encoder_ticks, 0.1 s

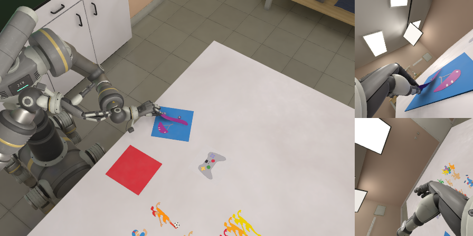R joints 96 20 -50 107 -134 65 -27, 568 103 547, 23 97 11, 91 -18 -38, 81, tips 13 -10 103, 18 89 104, 3 90 105, -11 90 102, -24 88 86. L joints -4 31 -7 117 -55 -84 81, 451 445 29, 32 66 -68, -29 -61 -73, 0, tips 13 -34 106, 14 -45 106, 5 -37 57, -8 -35 51, -18 -34 46. Torso joints 270. Camera 1194 -209 1397, -40 42 -82, 70 72 2
3140,2272,1483,3270,527,2786,1741,81,13,-10,103,18,89,104,3,90,105,-11,90,102,-24,88,86,2001,2398,1969,3378,1426,1088,2970,0,13,-34,106,14,-45,106,5,-37,57,-8,-35,51,-18,-34,46,270

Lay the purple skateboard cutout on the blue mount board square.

3140,2272,1483,3269,527,2786,1741,81,13,-10,103,18,89,104,3,90,105,-11,90,102,-24,88,86,1998,2394,1966,3372,1420,1090,2977,0,13,-44,103,16,-36,103,5,-37,58,-8,-34,51,-18,-34,47,270
